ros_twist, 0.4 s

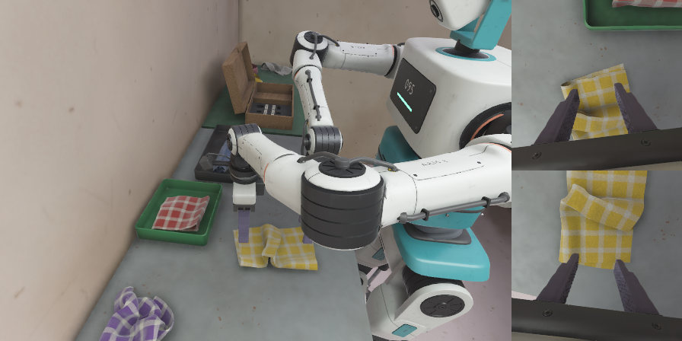R 316 94 74, 0 0 -100, 14 -99 0, 58. L 475 116 74, 0 0 -100, 14 -99 0, 58. Base. Camera 408 623 624, 7 -81 -58, -99 -12 4

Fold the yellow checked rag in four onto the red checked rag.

right_twist: {linear: {x: -0.001, y: 0.010, z: -0.003}, angular: {x: 0.00, y: 0.00, z: -0.09}}
right_gripper: {position: 0.061}
left_twist: {linear: {x: 0.002, y: -0.007, z: -0.002}, angular: {x: 0.01, y: -0.01, z: -0.11}}
left_gripper: {position: 0.061}
cmd_vel: {linear: {x: 0.000, y: 0.000}, angular: {z: 0.000}}
